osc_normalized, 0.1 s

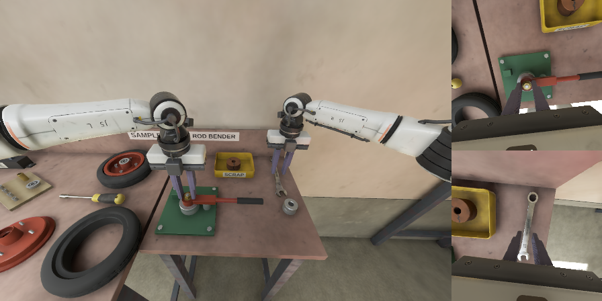R 547 -279 39, 0 0 -100, -23 -97 0, 29. L 454 60 80, 0 0 -100, -16 -99 0, 27. Base. Camera 156 -13 453, 79 -12 -60, -15 -99 0

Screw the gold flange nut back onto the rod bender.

[0.000, 0.000, 0.000, 0.000, 0.000, 0.000, 0.55, -0.001, -0.001, 0.002, 0.004, 0.000, 0.328, 0.58, 0.000, 0.000, 0.000]
